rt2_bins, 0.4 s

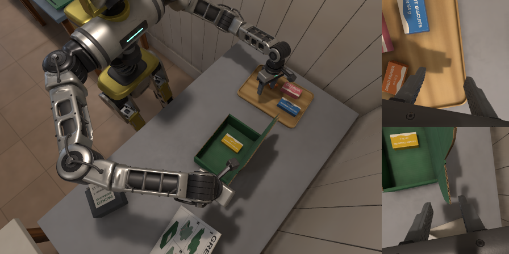R 604 -180 243, 22 31 -93, 97 -1 22, 42. L 518 325 100, 13 -7 -99, -37 -93 1, 63. Base. Camera 578 -301 926, -24 30 -92, 79 62 0

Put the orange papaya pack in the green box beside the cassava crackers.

0 128 128 128 128 128 128 157 121 203 117 125 118 103 110 128 128 128
